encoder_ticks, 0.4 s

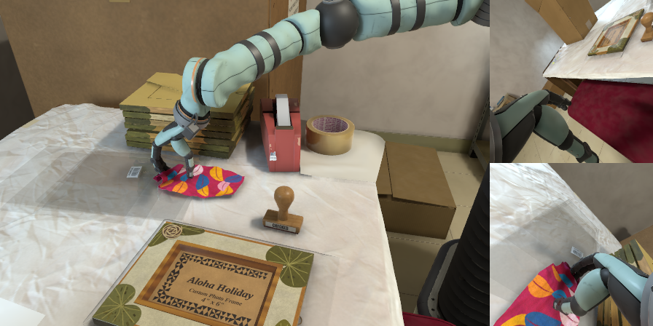R joints 64 70 -53 45 81 -79 93, 591 -634 16, -4 11 -99, 26 -96 -12, 45, tips 13 11 104, 17 70 104, 3 68 104. L joints 89 22 -64 112 94 -139 148, 463 -59 126, 0 0 -100, -100 0 0, 81, tips 13 10 103, 18 -89 104, 3 -89 105. Torso joints 142. Camera 996 -151 418, -67 -52 -53, -61 80 -2
2778,2844,1444,2557,2974,1153,3109,45,13,11,104,17,70,104,3,68,104,3060,2302,1324,3324,3122,463,3727,81,13,10,103,18,-89,104,3,-89,105,142

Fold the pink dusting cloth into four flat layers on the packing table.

2772,2851,1443,2577,2975,1147,3124,51,13,11,104,17,74,104,4,73,104,3061,2302,1324,3324,3123,463,3727,81,13,10,103,18,-89,104,3,-89,105,142
